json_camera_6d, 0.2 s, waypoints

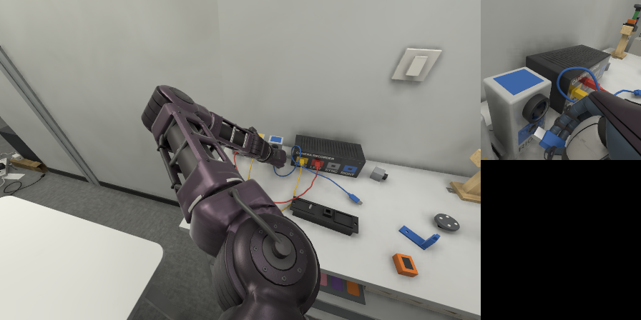R 131 3 736, 0 33 94, 100 -2 1, 11, tips 13 25 105, 19 49 105, 6 49 105, -8 36 47, -18 35 42. Base. Head -75 41. Camera 528, 0 -75 -66
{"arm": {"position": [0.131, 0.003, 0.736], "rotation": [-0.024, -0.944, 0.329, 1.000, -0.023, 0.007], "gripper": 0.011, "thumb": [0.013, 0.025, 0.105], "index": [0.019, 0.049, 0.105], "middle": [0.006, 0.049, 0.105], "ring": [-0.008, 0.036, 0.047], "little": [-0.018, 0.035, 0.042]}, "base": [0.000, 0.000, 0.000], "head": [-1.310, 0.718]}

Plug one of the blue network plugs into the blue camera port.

{"arm": {"position": [0.134, 0.000, 0.739], "rotation": [-0.024, -0.944, 0.329, 1.000, -0.023, 0.007], "gripper": 0.000, "thumb": [0.014, 0.040, 0.100], "index": [0.018, 0.042, 0.102], "middle": [0.005, 0.042, 0.101], "ring": [-0.008, 0.036, 0.046], "little": [-0.018, 0.035, 0.042]}, "base": [0.000, 0.000, 0.000], "head": [-1.309, 0.718]}
